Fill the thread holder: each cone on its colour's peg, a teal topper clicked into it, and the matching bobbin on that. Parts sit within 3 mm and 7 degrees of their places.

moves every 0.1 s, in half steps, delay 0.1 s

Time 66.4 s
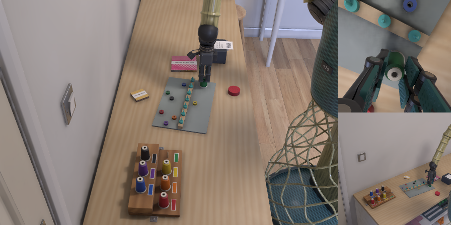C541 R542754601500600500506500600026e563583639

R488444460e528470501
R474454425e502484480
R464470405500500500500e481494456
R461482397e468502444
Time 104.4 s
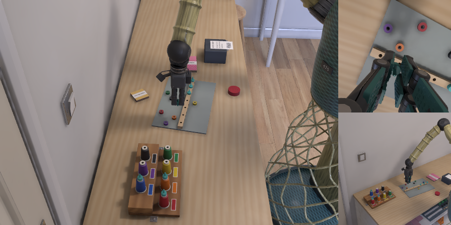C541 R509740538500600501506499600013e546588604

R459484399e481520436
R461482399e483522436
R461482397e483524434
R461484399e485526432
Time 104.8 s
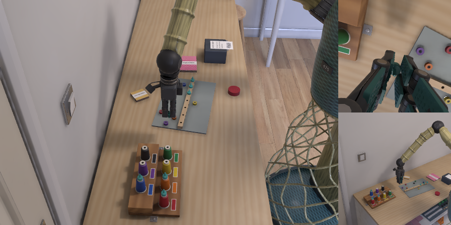C541 R499736513501600501506499600013e541595587

R459482399e487528432
R461482399e490530430
R461482399e490532428
R461486399e492536427
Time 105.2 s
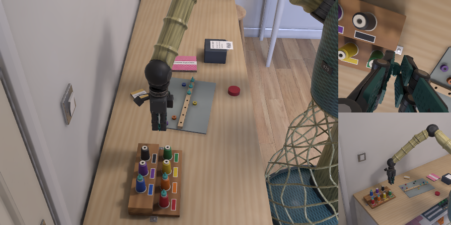C541 R490732491501600500506499600013e538601571

R461490399e492542425
R461496401e495548423
R464504407e496550425
R474520431
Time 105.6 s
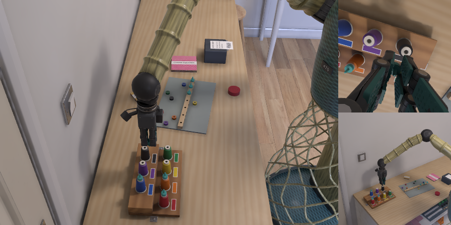C541 R482731469501600501506499600013e537612555

R483528456
R492520483
R496506498
R500500502
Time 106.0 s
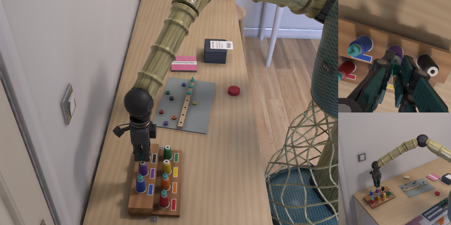C541 R479735461500600500506500600013e537617549

hold
hold
hold
R500504502
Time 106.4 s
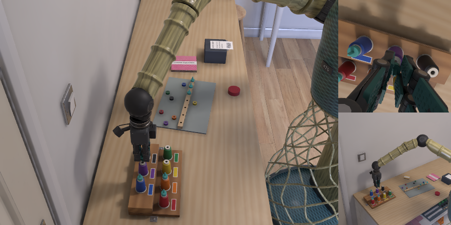C541 R479735461500600500506500600013e537617549

R500510502
R500516500
R500520500
R500522500
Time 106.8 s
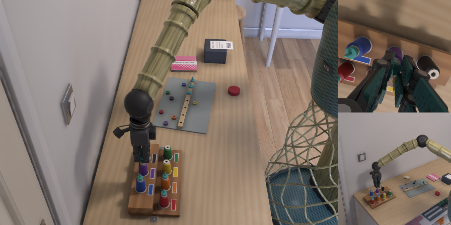C541 R478738461500600500506500600013e536619548

R500522500
R500524500
R500528500
R500530500
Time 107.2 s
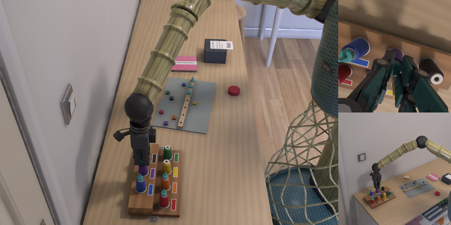C541 R478740461500600500506500600012e536620547

R500528500
R500518500e496512504
R500506500
R500498500
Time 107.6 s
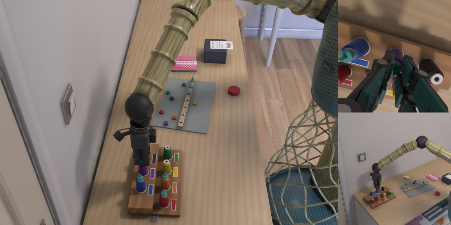C541 R478740461500600500506500600012e536621548

R500492500
R502490500
hold
hold
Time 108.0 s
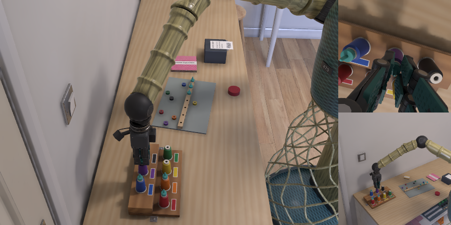C541 R479739461500600500506500600012e536620548

hold
R500504500
R500508500500500500514
hold
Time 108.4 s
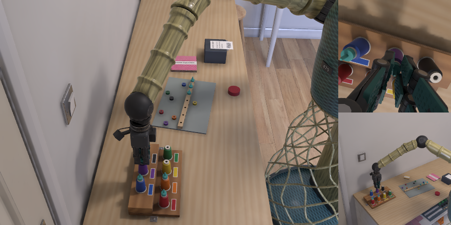C541 R478739462500600500506500600012e536620548

hold
hold
hold
hold
R500476500
